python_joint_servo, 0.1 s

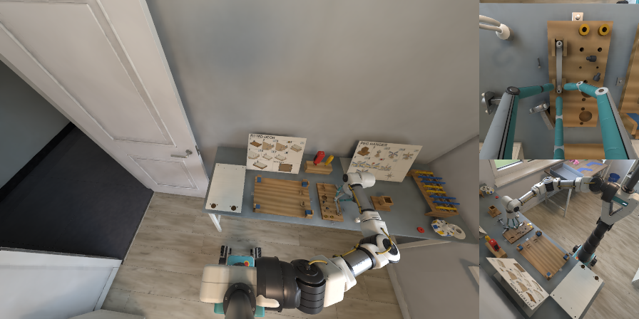R joints 41 68 -45 73 74 -83 -58, 498 -663 903, 0 0 -100, 55 84 0, 25, tips 0 -19 200, 17 9 200, -16 10 199. Torso joints 469. Base. Camera 49 -9 1983, 57 4 -82, 6 -100 -1
arm.servo_j([0.714, 1.189, -0.783, 1.269, 1.300, -1.451, -1.016])
arm.gripper.move(0.025)
arm.move_thumb(0.000, -0.019, 0.200)
arm.move_index(0.017, 0.009, 0.200)
arm.move_middle(-0.016, 0.010, 0.199)
torso.move(0.469)
base.move(0.000, 0.000, 0.000)

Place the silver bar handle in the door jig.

arm.servo_j([0.705, 1.182, -0.786, 1.262, 1.295, -1.435, -1.017])
arm.gripper.move(0.026)
arm.move_middle(-0.016, 0.010, 0.200)
